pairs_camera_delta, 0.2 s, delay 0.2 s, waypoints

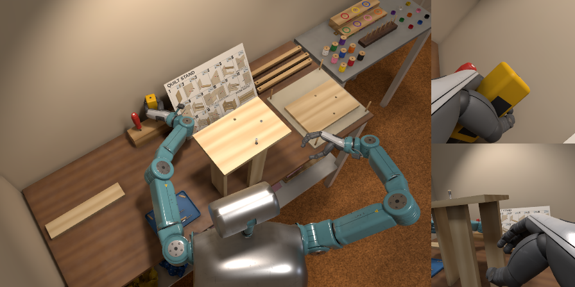R 359 28 1518, -77 53 35, -52 -85 14, 38, tips 15 20 124, 21 73 125, 4 73 125. L -295 -204 1736, -37 -81 46, 93 -32 19, 0, tips 16 -36 120, 20 -50 123, 5 -38 119. Base. Camera 2397, -2 -51 -86

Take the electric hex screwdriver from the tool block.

R: position x=+0 y=+1 z=+0 rotation rx=+0.0 ry=-0.1 rz=-0.1 grip=+1 thumb thumb_x=+0 thumb_y=-1 thumb_z=+0 index index_x=+0 index_y=+0 index_z=+0 middle middle_x=+0 middle_y=+0 middle_z=+0 | L: position x=+0 y=-15 z=-26 rotation rx=-0.3 ry=+1.3 rz=+0.3 thumb thumb_x=+1 thumb_y=-21 thumb_z=-8 index index_x=-2 index_y=+25 index_z=-13 middle middle_x=+1 middle_y=+4 middle_z=-4 | base forward=+0 left=+0 turn_left=+0.0
